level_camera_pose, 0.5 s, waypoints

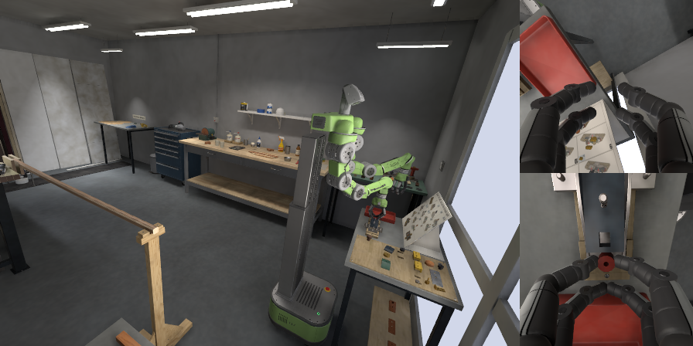R 867 728 1415, 0 100 0, -87 0 49, 14, tips 18 -15 146, 18 15 146, -18 6 142, -18 -5 142. L 1081 591 1581, 0 100 0, 89 0 46, 26, tips 18 21 146, 18 -21 147, -18 -21 147, -18 21 147. Base. Camera 766, 3 32 95, 100 -8 0
R717682604500600500413500549014t500500500i500500500m500500500r500500500 L770648645500600500589500546026t500500500i500500500m500500500r500500500 B500500500

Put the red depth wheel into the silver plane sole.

R717684604500600500413500549012t500499500
